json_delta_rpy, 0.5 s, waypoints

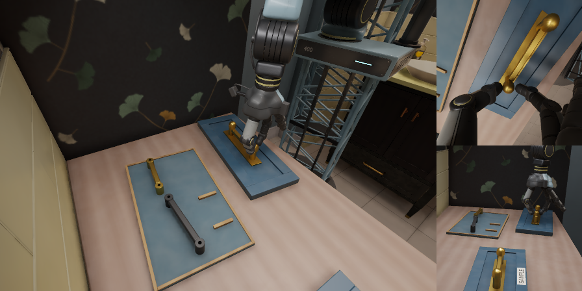R 615 71 78, 0 0 -100, -99 -17 0, 25, tips 0 -26 176, 30 124 157, 0 23 178, -30 123 158. Base. Camera 1058 355 461, -56 -55 -61, -73 68 5

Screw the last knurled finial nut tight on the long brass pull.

{"arm": {"position": {"x": -0.8, "y": 1.5, "z": 0.2}, "rotation": {"roll": 0.0, "pitch": 0.0, "yaw": -37.9}, "grip": 0.05, "thumb": {"thumb_x": 0.0, "thumb_y": 5.8, "thumb_z": -1.8}, "index": {"index_x": 0.0, "index_y": -2.0, "index_z": 2.0}, "middle": {"middle_x": 0.0, "middle_y": -9.6, "middle_z": -2.7}, "ring": {"ring_x": 0.0, "ring_y": -1.0, "ring_z": 0.0}}, "base": {"forward": 0.2, "left": 0.0, "turn_left": 0.0}}
